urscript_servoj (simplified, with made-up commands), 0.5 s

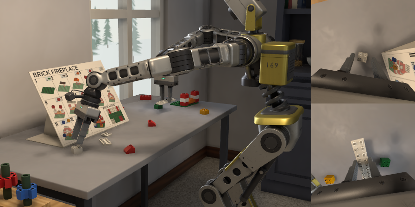R joints 99 7 -112 84 -78 71 -12, 445 17 64, 1 0 -100, 100 -9 1, 31. L joints 88 75 -105 58 -97 59 45, 446 679 52, 20 31 -93, 84 -54 0, 50. Torso joints 309. Base. Camera -439 1731 479, 47 -86 -22, -88 -48 0
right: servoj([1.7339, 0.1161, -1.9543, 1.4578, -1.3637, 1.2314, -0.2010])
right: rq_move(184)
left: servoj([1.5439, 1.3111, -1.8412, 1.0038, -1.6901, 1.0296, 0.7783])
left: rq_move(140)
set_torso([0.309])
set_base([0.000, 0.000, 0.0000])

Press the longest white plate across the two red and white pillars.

right: servoj([1.8689, 0.4949, -1.9562, 1.7921, -1.3621, 1.2819, -0.2147])
right: rq_move(255)
left: servoj([1.5444, 1.3115, -1.8412, 1.0046, -1.6909, 1.0300, 0.7789])
set_base([0.000, 0.000, 0.0002])
